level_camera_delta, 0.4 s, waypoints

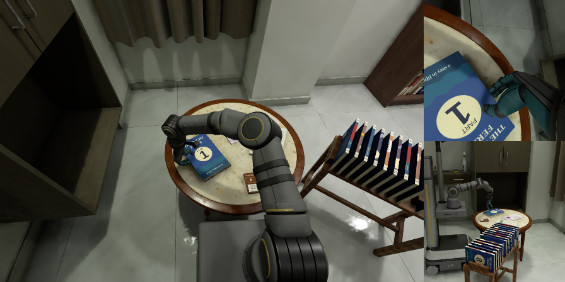R -94 727 456, 47 79 40, -59 62 -53, 25, tips 13 20 104, 20 58 105, 5 58 105. Base. Camera 1234, 0 80 60, 100 0 0

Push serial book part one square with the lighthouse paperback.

R495496496500500500498t500502500i500500500m500498500 B500500500
